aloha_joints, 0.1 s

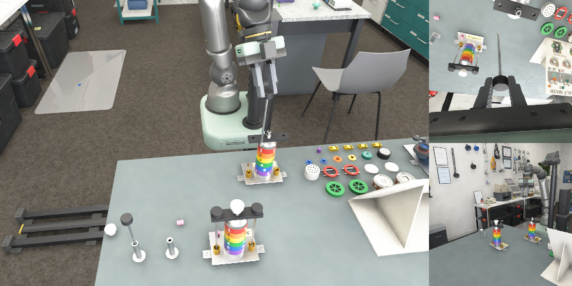R joints -9 11 95 90 -8 62 -7, -5 500 384, -16 45 -88, -94 -33 0, 25. Torso joints 437. Camera 188 1133 789, -7 -74 -66, -100 10 0
[-0.150, 0.198, 1.651, 1.579, -0.142, 1.087, -0.123, 0.23, 0.437]

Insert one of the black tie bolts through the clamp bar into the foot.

[0.040, 0.216, 1.967, 1.620, -0.206, 1.113, 0.018, 0.00, 0.438]
